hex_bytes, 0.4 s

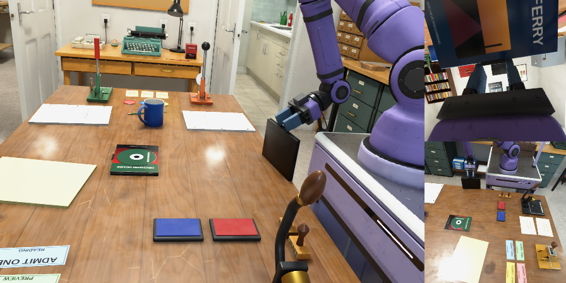R 256 341 1026, -80 54 -25, 31 1 -95, 40. Camera 499, 4 38 92, 100 -10 0

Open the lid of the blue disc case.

811804814801800800734
